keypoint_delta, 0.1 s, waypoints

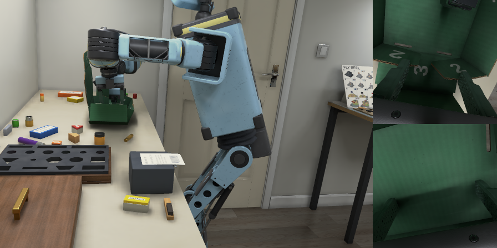R -301 419 1525, 0 100 0, -18 0 98, 110. L -279 347 1372, 11 99 3, 98 -12 19, 70. Base. Camera 434, 2 28 96, 100 -9 0

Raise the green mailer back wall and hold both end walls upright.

R499517500504499496501500505 L499510501462511491492492497 B501499500
